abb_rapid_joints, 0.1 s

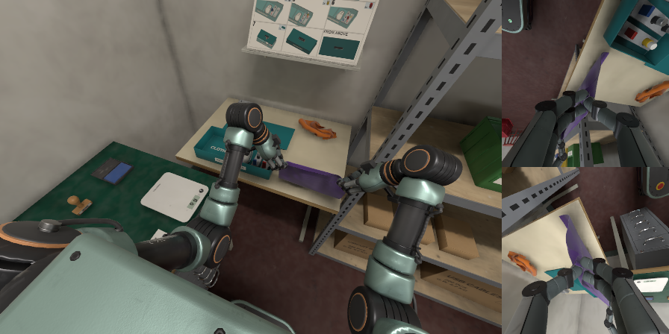R joints 25 -7 106 19 -111 -147, 561 -105 990, 29 42 -86, -91 39 -12, 0, tips 0 -13 144, 12 1 146, -12 2 146. L joints 26 -8 104 18 -111 -149, 567 98 991, 28 -43 -86, 93 35 13, 0, tips 0 6 146, 12 -5 147, -12 -5 147. Torso joints 733. Base. Head 22 50. Camera 126 29 1490, 59 24 -77, 37 -93 0
T_ROB_R: MoveAbsJ [25.2,-7.2,106.0,19.3,-110.8,-146.7], vmax, fine, tool0;
T_ROB_R: g_MoveTo 0.0;
T_ROB_R: Set_thumb [0.0,-13.3,143.9];
T_ROB_R: Set_index [11.5,0.7,145.6];
T_ROB_R: Set_middle [-11.5,1.6,145.9];
T_ROB_L: MoveAbsJ [26.5,-8.3,104.1,18.4,-110.7,-149.1], vmax, fine, tool0;
T_ROB_L: g_MoveTo 0.0;
T_ROB_L: Set_thumb [0.0,6.2,145.5];
T_ROB_L: Set_index [11.5,-4.5,146.8];
T_ROB_L: Set_middle [-11.5,-4.7,147.3];
Set_torso [733.2];
Set_base [0.0,0.0,0.0];
Set_head [22.0,50.0];

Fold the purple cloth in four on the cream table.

T_ROB_R: MoveAbsJ [19.5,-5.2,118.6,25.5,-107.7,-144.0], vmax, fine, tool0;
T_ROB_R: Set_thumb [0.0,0.2,138.0];
T_ROB_R: Set_index [11.5,-9.3,140.6];
T_ROB_R: Set_middle [-11.5,-9.8,140.0];
T_ROB_L: MoveAbsJ [20.5,-6.6,116.9,25.0,-108.0,-146.3], vmax, fine, tool0;
T_ROB_L: Set_thumb [0.0,-10.7,137.1];
T_ROB_L: Set_index [11.5,8.6,140.5];
T_ROB_L: Set_middle [-11.5,10.4,140.2];
